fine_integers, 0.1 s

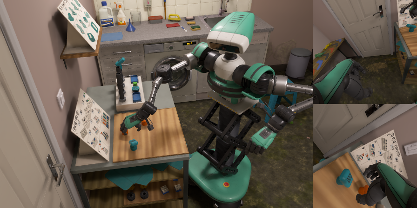R 658 -137 134, -15 -36 -92, 94 -35 -1, 59, tips 15 10 124, 21 84 126, 4 84 125, -12 85 122, -28 86 109. L 336 422 230, 1 -20 -98, -100 -3 0, 29, tips 15 -16 125, 15 -77 126, 7 -44 74, -10 -41 66, -21 -39 59. Base. Camera 1142 886 1118, -44 -68 -58, -81 58 -6
65808,-13678,13412,23699,16421,-4908,5938,1520,955,12431,2125,8397,12583,409,8388,12550,-1220,8488,12188,-2793,8648,10945,33600,42173,23030,21433,-20860,2212,2912,1486,-1629,12456,1467,-7716,12584,666,-4365,7408,-973,-4064,6592,-2135,-3900,5927,0,0,0

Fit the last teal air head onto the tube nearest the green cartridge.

67435,-12064,10883,22610,17009,-5047,5954,1525,925,12431,2122,8413,12583,409,8371,12547,-1217,8503,12189,-2777,8563,10942,33578,42145,23049,21422,-20857,2227,2941,1495,-1632,12457,1468,-7718,12582,667,-4367,7420,-975,-4066,6603,-2152,-3895,5859,2,13,2
